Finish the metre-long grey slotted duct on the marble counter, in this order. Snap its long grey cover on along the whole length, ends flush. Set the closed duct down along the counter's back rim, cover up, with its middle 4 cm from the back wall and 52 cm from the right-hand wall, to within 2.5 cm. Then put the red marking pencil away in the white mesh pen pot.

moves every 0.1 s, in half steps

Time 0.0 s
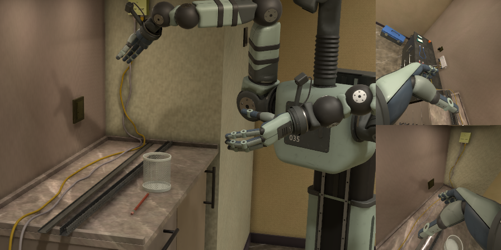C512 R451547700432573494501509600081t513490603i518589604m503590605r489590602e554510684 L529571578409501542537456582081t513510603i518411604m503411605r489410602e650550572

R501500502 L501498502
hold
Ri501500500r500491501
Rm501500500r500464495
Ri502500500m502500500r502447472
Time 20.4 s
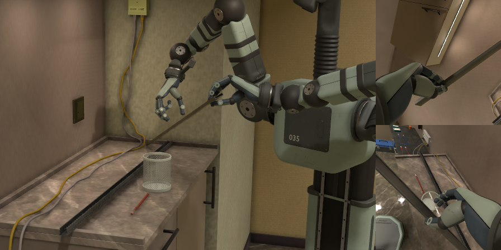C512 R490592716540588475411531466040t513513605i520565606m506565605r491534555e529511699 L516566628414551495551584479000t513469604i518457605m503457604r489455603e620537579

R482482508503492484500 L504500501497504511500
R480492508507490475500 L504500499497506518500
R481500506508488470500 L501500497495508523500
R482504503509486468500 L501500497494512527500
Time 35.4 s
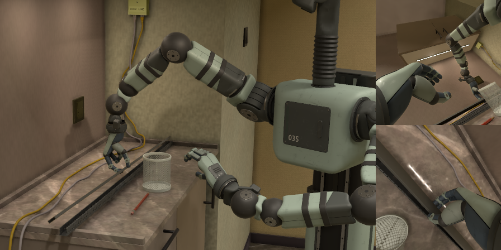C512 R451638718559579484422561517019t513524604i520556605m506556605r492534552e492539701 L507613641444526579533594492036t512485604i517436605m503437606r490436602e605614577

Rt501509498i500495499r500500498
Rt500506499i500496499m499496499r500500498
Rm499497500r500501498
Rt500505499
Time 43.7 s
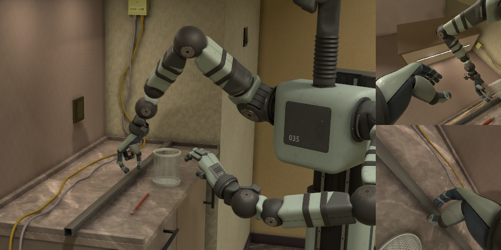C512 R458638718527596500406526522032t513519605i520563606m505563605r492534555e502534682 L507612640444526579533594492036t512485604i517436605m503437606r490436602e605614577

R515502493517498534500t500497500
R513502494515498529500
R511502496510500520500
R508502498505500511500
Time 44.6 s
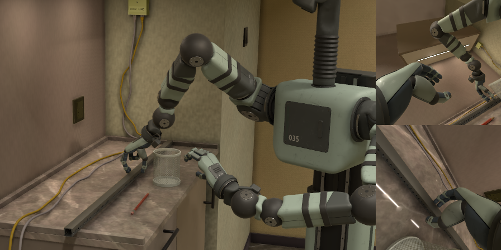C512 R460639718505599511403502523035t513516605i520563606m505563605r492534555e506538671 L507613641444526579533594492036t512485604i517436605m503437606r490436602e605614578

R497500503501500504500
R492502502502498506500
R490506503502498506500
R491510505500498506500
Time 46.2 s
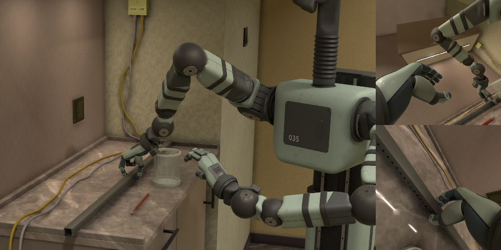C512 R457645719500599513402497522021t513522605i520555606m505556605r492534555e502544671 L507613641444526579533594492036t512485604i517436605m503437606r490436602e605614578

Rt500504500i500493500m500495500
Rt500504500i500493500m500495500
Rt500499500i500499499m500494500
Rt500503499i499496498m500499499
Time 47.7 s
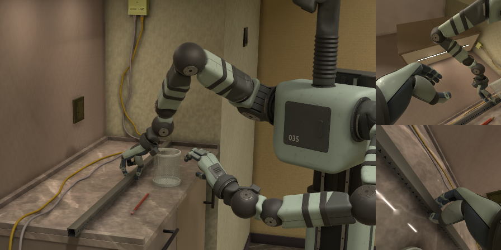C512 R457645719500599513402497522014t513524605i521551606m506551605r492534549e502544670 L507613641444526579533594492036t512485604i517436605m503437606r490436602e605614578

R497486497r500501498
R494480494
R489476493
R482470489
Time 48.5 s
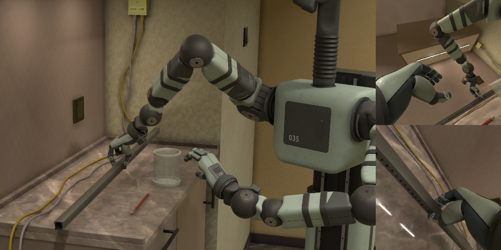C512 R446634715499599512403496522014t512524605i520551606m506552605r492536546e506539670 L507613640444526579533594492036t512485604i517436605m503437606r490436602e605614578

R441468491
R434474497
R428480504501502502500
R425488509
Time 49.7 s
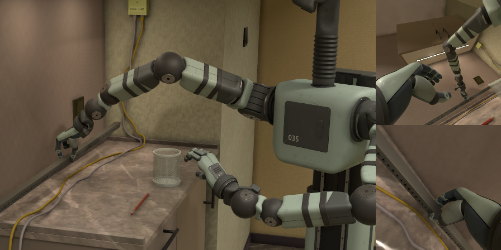C512 R404634724499599513403496523014t513524605i520551606m506552605r492536546e488553689 L507613641444526579533594492036t512485604i517436605m503437606r490436602e605614577

R480516523
R488514521
R493510517
R495506510
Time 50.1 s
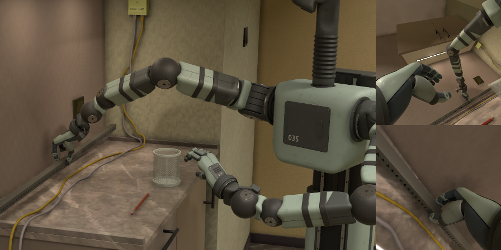C512 R400637728499599513403496523014t513524605i520551606m506552605r492536546e485557694 L507613641444526579533594492036t512485604i517436605m503437606r490436602e605614577

R498504507
Rt504523491i498487495
R503498501
hold
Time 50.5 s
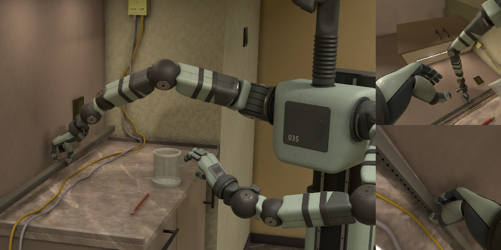C512 R400638728498599512403496523014t513524605i521551606m506552605r492536546e484559695 L507613641444526579533594492036t512485604i517436605m503437606r490436602e606614577

hold
R503500503
R502504506498500501500
R499510509496502501500
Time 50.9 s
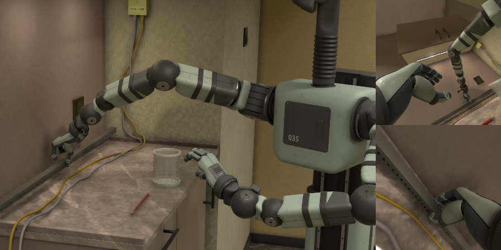C512 R400639729498599512403496523014t513524604i521551606m506552605r492536546e484559696 L507613640444526579533594492036t512485604i517436605m503437606r490436602e605614577

R497514511496502501500
R499516511496502501500
R500516508
R501514504
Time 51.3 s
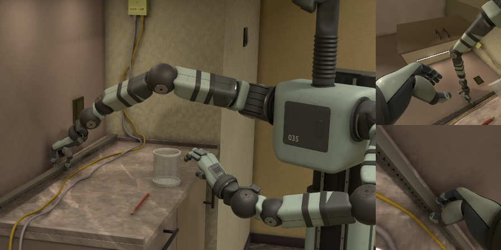C512 R399643731498600509403496525014t513524604i521551606m506552605r492536546e483562699 L507613641444526579533594492036t512485604i517436605m503437606r490436602e605614577

R503512503
R504506501
R504502499
R504500499
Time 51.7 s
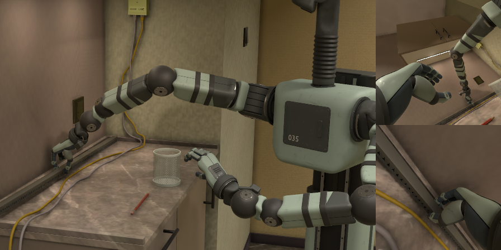C512 R399645731498600510403495525014t513524604i521551606m506552605r492536546e482564699 L507613641444526579533594492036t512485604i517436605m503437606r490436602e606614577

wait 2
Rt502512497i498493498m499495498
R503498501t500501500i500499500m500499500
Rt500499500i500501500m500501500
hold
Rt500500499i500501500m500501500
Ri500501500m500501500
Rt500496500i500505500m500505500
Rt500492500i499510499m500508500r500499504
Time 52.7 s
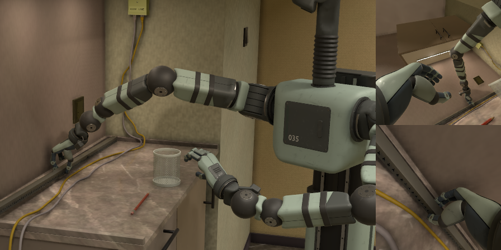C512 R399645731498600509403496525019t513522604i521553606m506554605r492536546e482564699 L507613641444526579533594492036t512485604i517436605m503437606r490436602e605614577

Rt500494500
Rt500498500i499505499r500499504
Ri500501500r500499505
Rt500501500
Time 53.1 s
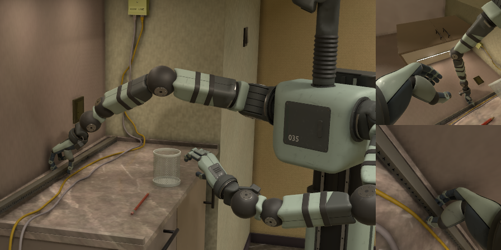C512 R399645731498600509403496525033t513516604i520562605m506561605r492534551e482564699 L507613641444526579533594492036t512485604i517436605m503437606r490436602e605614577

R502496499r500500504 L506498498
R504492499m499501500r500500502 L508498493e508504498
R504482499 L514496483e515502495
R504472499 L519494473e522496489
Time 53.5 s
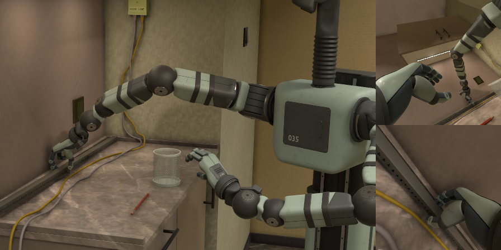C512 R399644731498600509403496525032t513517604i520562606m505561605r492534555e482563699 L508613639444526579533594492036t512485604i517436605m503437606r490436602e607614577

R510464497 L525492465e527490485
R517458495m501501500 L531492459500500500500e533490484
R526456482m501500500 L532490454e534490483
R540460467498500501500 L533490452e535490485
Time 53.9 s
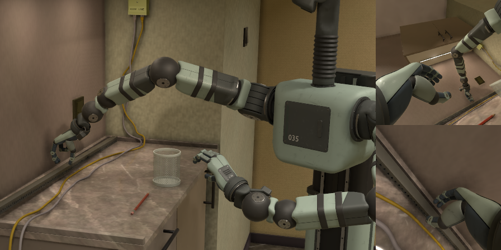C512 R400637730498600509403495525033t513517604i520562606m505562605r492534555e485556696 L513611632444526579533594493036t512485604i517436605m503437606r490436602e614612573

R553472450497500499500 L531490453e533488485
R564484436497498499500 L532490454e532488488
R571492425497498499500 L532492454e532490490
R574494422 L531490453e532490490
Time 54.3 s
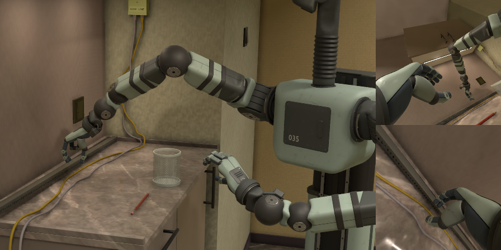C512 R414632716498600508403496524033t513517604i520562606m506562605r492534555e493547684 L520609620444526579533594493036t512485604i517436605m503437606r490436602e622609570

R574496422497500499500 L531492457e529492493
R574498420496498499500e555478435 L528492462e525492494
R574496422496498499500e558482438 L522494470e520494496
R576498422 L515496481e512498498
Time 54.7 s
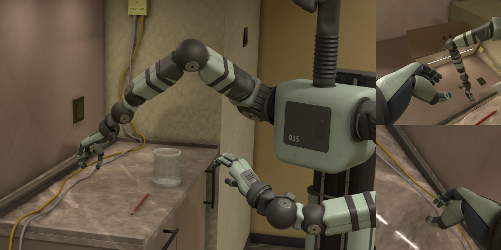C512 R429632700498600505403497523033t513517604i520562606m506562605r492534555e505541670 L525608612444526579533594493036t512485604i517436605m503437606r490436602e628608569

R574496420497498499500 L509496489e506498498
R572496421496498499500
R572498423
R574498422496500499500e568476475
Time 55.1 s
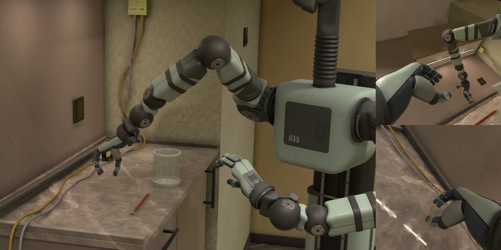C512 R445631683499600503402498522033t513517604i520562606m506562605r492534555e520538659 L526608610444526579533594493036t512485604i517436605m503437606r490436602e628607569

R574498422497498497500e558464497
R572496423497498497500e551460509
R566498429497498499500e541468510
R558498438e529474512
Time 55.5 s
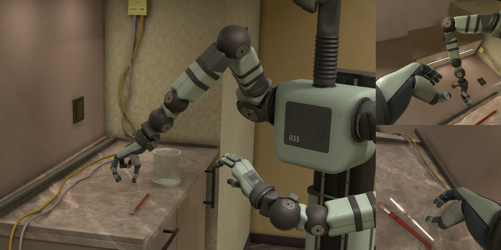C512 R458631668500600502402499521033t513517604i520562606m506562605r492534555e532530659 L526608610444526579533594493036t512485604i517436605m503437606r490436602e628607569

R546498452497500499500e518482511
R532500467e511490507
R518500484e503496503
R507500496498498501500
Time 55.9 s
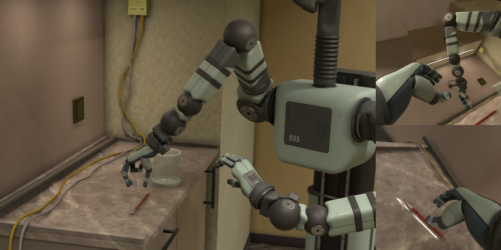C512 R467631658500600501402500521033t513517604i520562606m506562605r492534555e535527661 L526608610444526579533594493036t512485604i517436605m503437606r490436602e628607569

hold
hold
hold
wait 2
R499500503 L499500504
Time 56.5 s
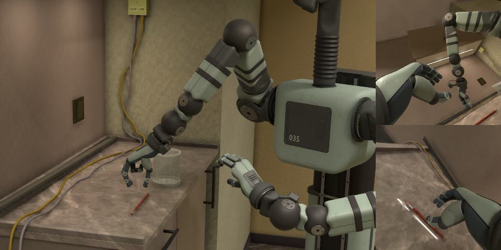C512 R467631658500600500402500520033t513517604i520562606m506562605r492534555e535527661 L526608610444526579533594493036t512485604i517436605m503437606r490436602e628607569

hold
hold
L501498502
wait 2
Rt499497501i499504501m499496498
Rt499489501i497513501m499485489
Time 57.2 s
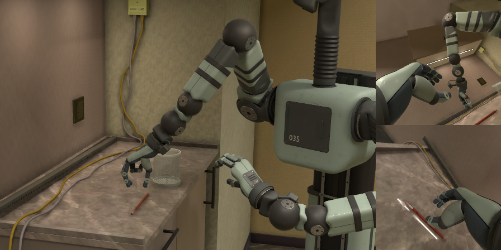C512 R467631658500600500402500520033t513516605i520563606m505561605r492534555e535527661 L526608611444526579533594493036t512485604i517436605m503437606r490436602e628607569

Rt500480501i495521500m499476472
Rt500478498i494521497m500481465
Rt500484497i495514497m501491471
Rt500492498m501498488
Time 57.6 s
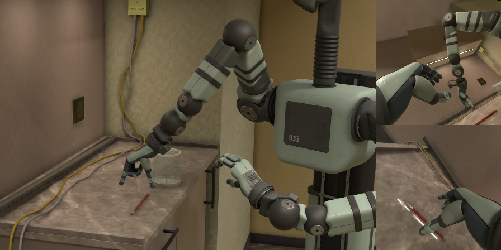C512 R467631658500600500402500520054t512494605i514585605m505537572r492534555e535527661 L526608611444526579533594493036t512485604i517436605m503437606r490436602e628607569

Rm500499495
Rm500500497
Rt500505501i500499500
R501500502t500508500i500495501
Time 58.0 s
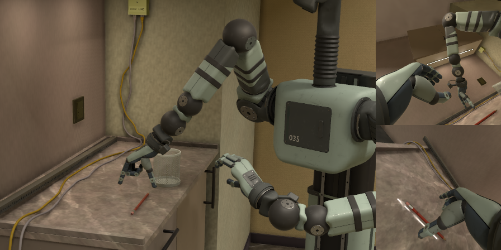C512 R467631658500600500402500520060t512490603i513589604m505536563r492534555e535527661 L526608611444526579533594493036t512485604i517436605m503437606r490436602e628607569

R501502502t500510496i500492501e487500506
R501508502t500511490i500491496e480500508
R501510504t500510488i500490492e479502507
R501512504t501510490i500491488e480506504
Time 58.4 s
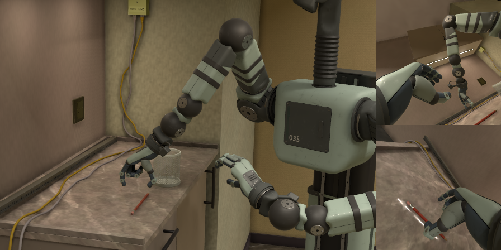C512 R467632658500600500402500520040t513504598i513578603m505536562r492534555e532527663 L526608611444526579533594493036t512485604i517436605m503437606r490436602e628607569

R501514504t501510495i500491491e478508503
R501516504t501511498i501491495e478508503
R503516501t501510499i501490498e480508502
R501516502t501508499i501491499
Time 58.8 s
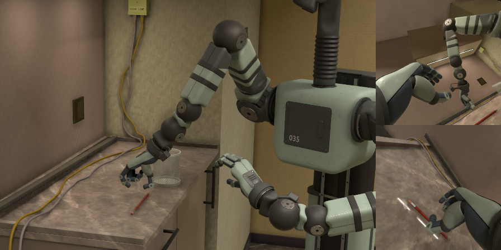C512 R467635659500600500402500520022t514517591i513565592m505536562r492534555e528528664 L526608611444526579533594493036t512485604i517436605m503437606r490436602e628607569

R503514503500498500500
R503514503i500495500
R501514504t499497500i501495499m500500499r500500499
R501516504t499495500i500499500m500501500r499500500
